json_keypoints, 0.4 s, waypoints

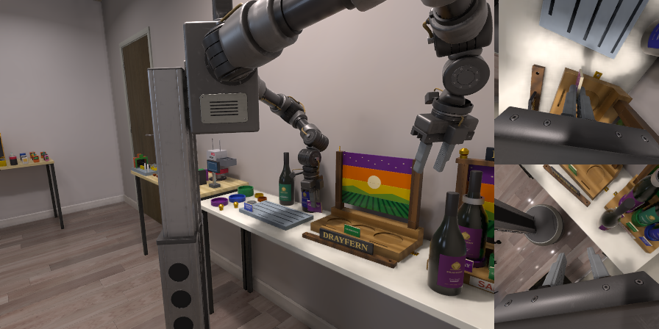R 506 -290 392, -4 34 -94, 99 10 0, 40. L 399 288 114, 12 5 -99, 69 71 12, 4. Base. Camera 70 -940 542, 4 98 -19, 100 -4 -4
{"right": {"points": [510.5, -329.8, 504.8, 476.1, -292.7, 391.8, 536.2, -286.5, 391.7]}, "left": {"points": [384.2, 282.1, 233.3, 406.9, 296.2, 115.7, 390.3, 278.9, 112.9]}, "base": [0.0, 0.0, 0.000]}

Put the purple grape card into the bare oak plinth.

{"right": {"points": [509.7, -334.7, 503.8, 475.5, -297.1, 390.9, 535.5, -290.9, 390.9]}, "left": {"points": [385.1, 278.2, 234.4, 407.9, 292.9, 116.8, 391.0, 275.4, 113.9]}, "base": [0.0, 0.0, -0.149]}
